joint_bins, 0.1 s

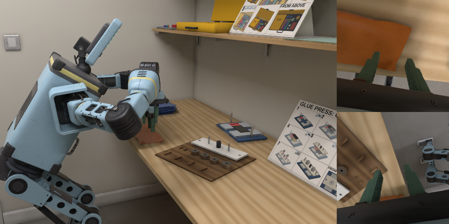R joints 130 74 -66 129 -68 112 -25, 361 -335 202, -1 -1 -100, -100 8 0, 40. L joints 124 0 -87 89 -89 93 -95, 450 -82 77, 0 0 -100, -7 -100 0, 48. Torso joints 307. Base. Camera -28 -1552 613, 35 89 -28, 93 -36 0

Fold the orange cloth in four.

128 128 128 128 128 128 128 93 124 127 124 127 124 124 128 111 128 128 128 128
